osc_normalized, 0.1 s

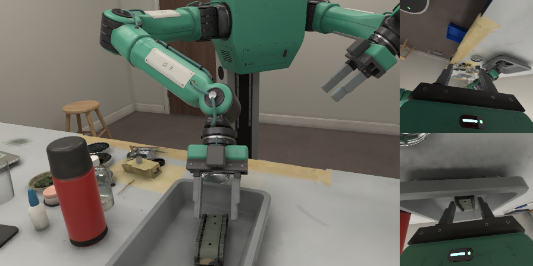R 746 -508 785, 55 -32 -77, 51 86 0, 55. L 646 -170 938, -33 -62 -72, 89 -46 0, 64. Camera 1146 -675 1122, -87 32 -38, 36 93 -6

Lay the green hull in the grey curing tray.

[0.001, 0.002, 0.090, 0.000, 0.000, 0.000, -0.06, 0.000, 0.000, 0.000, 0.000, 0.000, 0.000, -0.16]
